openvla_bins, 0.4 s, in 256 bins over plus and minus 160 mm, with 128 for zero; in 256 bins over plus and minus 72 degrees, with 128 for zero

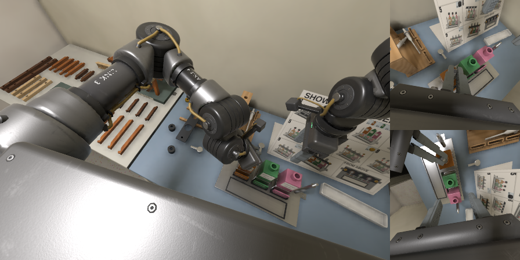R 294 54 453, 0 52 85, 44 -77 47, 60. L 204 72 531, 67 18 72, 32 80 -50, 7. Base. Camera 678, 0 -53 -85

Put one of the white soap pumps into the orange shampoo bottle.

128 128 128 128 128 128 138 128 135 138 128 128 128 0 128 128 128
